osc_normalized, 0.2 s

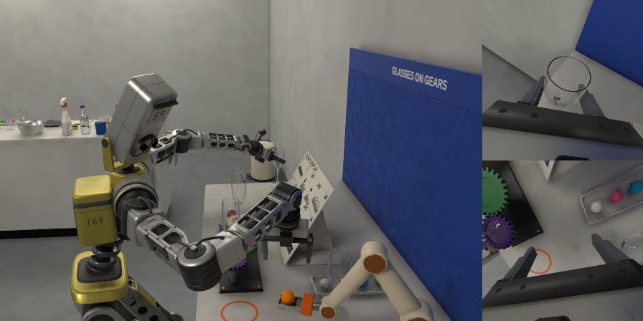R 431 -335 143, 11 23 -97, 89 -45 -1, 107. L 734 473 145, 85 15 -50, 17 -98 0, 62. Base. Camera 5 -1307 769, 28 91 -31, 95 -30 -2

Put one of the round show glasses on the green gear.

[0.000, 0.000, 0.000, 0.000, 0.000, 0.000, -0.95, -0.119, -0.188, 0.105, 0.002, -0.002, -0.056, -0.07, 0.000, 0.000, 0.000]
